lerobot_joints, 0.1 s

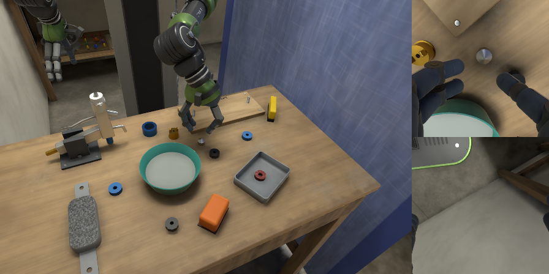R joints 0 -42 122 0 -110 0, 155 -221 106, 18 0 -98, 98 0 18, 126, tips 0 -75 146, 12 74 147, -12 74 147. L joints -15 -14 98 -40 -82 -91, 380 211 71, 0 0 -100, 35 94 -1, 33, tips 0 25 146, 12 -25 147, -12 -24 147. Torso joints 816. Camera 923 180 563, -71 6 -70, 3 100 6
{"right_j1.pos": -0.3, "right_j2.pos": -42.5, "right_j3.pos": 122.4, "right_j4.pos": 0.1, "right_j5.pos": -109.7, "right_j6.pos": 0.4, "right_grip.pos": 100, "right_thumb_x.pos": 0.0, "right_thumb_y.pos": -74.9, "right_thumb_z.pos": 145.6, "right_index_x.pos": 11.5, "right_index_y.pos": 73.7, "right_index_z.pos": 146.7, "right_middle_x.pos": -11.5, "right_middle_y.pos": 73.7, "right_middle_z.pos": 146.7, "left_j1.pos": -15.2, "left_j2.pos": -13.6, "left_j3.pos": 98.1, "left_j4.pos": -39.9, "left_j5.pos": -82.5, "left_j6.pos": -90.6, "left_grip.pos": 26, "left_thumb_x.pos": 0.0, "left_thumb_y.pos": 25.4, "left_thumb_z.pos": 145.6, "left_index_x.pos": 11.5, "left_index_y.pos": -24.6, "left_index_z.pos": 146.5, "left_middle_x.pos": -11.5, "left_middle_y.pos": -24.4, "left_middle_z.pos": 146.7, "t1.pos": 816.0}

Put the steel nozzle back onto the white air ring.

{"right_j1.pos": -0.3, "right_j2.pos": -42.5, "right_j3.pos": 122.4, "right_j4.pos": 0.1, "right_j5.pos": -109.7, "right_j6.pos": 0.4, "right_grip.pos": 100, "right_thumb_x.pos": 0.0, "right_thumb_y.pos": -74.8, "right_thumb_z.pos": 145.6, "right_index_x.pos": 11.5, "right_index_y.pos": 73.6, "right_index_z.pos": 146.8, "right_middle_x.pos": -11.5, "right_middle_y.pos": 73.6, "right_middle_z.pos": 146.7, "left_j1.pos": -15.3, "left_j2.pos": -13.4, "left_j3.pos": 96.4, "left_j4.pos": -40.2, "left_j5.pos": -81.3, "left_j6.pos": -88.9, "left_grip.pos": 26, "left_thumb_x.pos": 0.0, "left_thumb_y.pos": 25.5, "left_thumb_z.pos": 145.5, "left_index_x.pos": 11.5, "left_index_y.pos": -24.2, "left_index_z.pos": 146.4, "left_middle_x.pos": -11.5, "left_middle_y.pos": -24.1, "left_middle_z.pos": 146.6, "t1.pos": 816.0}
